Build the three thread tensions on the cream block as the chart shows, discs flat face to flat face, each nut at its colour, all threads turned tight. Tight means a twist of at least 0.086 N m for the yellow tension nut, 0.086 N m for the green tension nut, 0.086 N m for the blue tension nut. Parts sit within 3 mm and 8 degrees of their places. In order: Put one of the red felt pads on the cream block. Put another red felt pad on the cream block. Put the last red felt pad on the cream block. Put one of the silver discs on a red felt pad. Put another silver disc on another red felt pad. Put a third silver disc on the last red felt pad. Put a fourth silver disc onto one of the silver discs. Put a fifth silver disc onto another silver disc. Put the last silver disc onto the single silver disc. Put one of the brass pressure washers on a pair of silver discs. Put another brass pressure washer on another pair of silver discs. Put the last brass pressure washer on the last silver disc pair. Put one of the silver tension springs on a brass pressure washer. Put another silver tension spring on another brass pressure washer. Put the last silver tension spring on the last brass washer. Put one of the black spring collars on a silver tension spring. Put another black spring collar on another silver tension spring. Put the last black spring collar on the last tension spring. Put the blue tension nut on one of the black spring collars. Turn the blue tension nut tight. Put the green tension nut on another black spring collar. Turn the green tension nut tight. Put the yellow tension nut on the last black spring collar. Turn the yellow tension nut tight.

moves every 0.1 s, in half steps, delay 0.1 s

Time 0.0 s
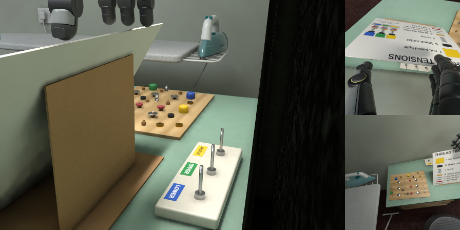C519 R476508358500600501524499597152t500408676i530590678m500590678r470590678e384376391

hold
R500500500i500503499r500503499
Ri500513494r500513494
Ri500520490r500520490
Ri500527483r500527483
Ri500521485r500521485
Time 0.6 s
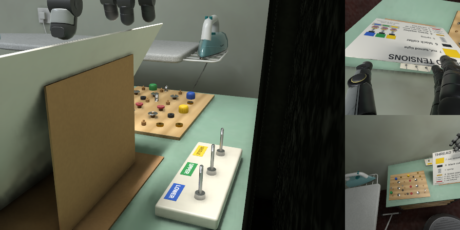C519 R476508358500600501524499597152t500408676i530606671m500590678r470606671e384376391

Ri500513490r500513490
Ri500507494r500507494
hold
hold
R499492502t500504500m500497500
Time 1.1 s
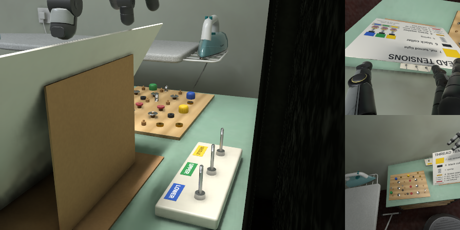C519 R476508358500600501524499597152t500407676i530624657m500590678r470624657e384376391

R500480504t500507500m500493500
R499476517t500510500m500490500
R496482533t500510499m500490499
R492494553499502502500t500509499m500490499
R490504570499504502500t500508500m500490500
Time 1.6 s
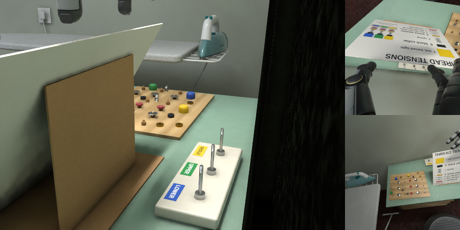C519 R476504363500600500524500597134t500419676i530625657m500577678r470625657e382374394

R489514587500506500500t500507500m500490500
R490524596500510500500t500507500m500490500
R491528603500514500500t500507500m500489500
R496530608500518500500t500507500m500489500
R499532609502520501500t500508499m500489500
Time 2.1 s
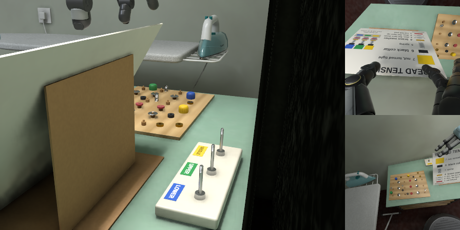C519 R473509388500600499533501594108t500430676i530625657m500561678r470625657e381371404

R506532610502522501500t500508500m500489500
R514532607501524498500t500509500m500489497
R518532607501526498500t500509500m500488492
R522532606503526499500t500509500m500489488
R527532606502526501500t500509500m500490486
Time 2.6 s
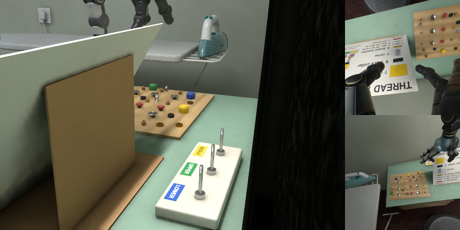C519 R475518416500600500554501584077t500441676i530625657m500542672r470625657e387371412

R531532606500526500500t500509499m500491490
R534532605501526498500t500510494m500496495
R537532602501524498500t500511489m500497498
R536532601501522498500t500511485m500497499
R536532600501520498500t500510487m500497500
